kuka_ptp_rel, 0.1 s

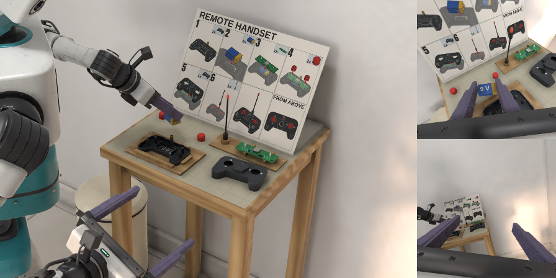R joints -39 6 69 134 -57 79 -40, 274 -341 245, 82 56 -7, 50 -78 -38, 128. L joints 38 53 -58 133 -165 90 77, 484 247 96, 70 14 -70, 21 -98 1, 44. Torso joints 364. Base. Camera 1 -1267 1051, 30 78 -55, 94 -34 4

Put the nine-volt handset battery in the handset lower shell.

R: PTP_REL {A1 0.02, A2 0.03, A3 -0.02, A4 -0.09, A5 0.01, A6 0.02, A7 -0.03}
L: PTP_REL {A1 4.21, A2 -3.43, A3 -5.31, A4 -0.67, A5 -0.12, A6 5.40, A7 5.86}
L: GRIP(33.8)
